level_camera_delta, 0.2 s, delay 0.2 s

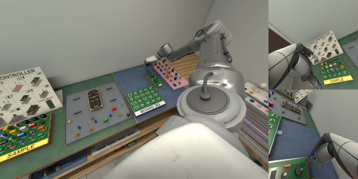R 124 553 718, -4 100 1, -98 -4 19, 1, tips 16 37 134, 18 61 136, 7 49 70, -11 45 62. L -599 219 108, 0 100 0, 63 0 -77, 104, tips 9 10 133, 25 -112 135, 6 -113 135, -11 -113 131. Base. Head -39 48. Camera 636, 0 75 66, 100 0 0

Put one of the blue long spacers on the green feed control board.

R499504500500500500499t500508497i501491498m500500500r500499501 L500500500 B500500500 E501500
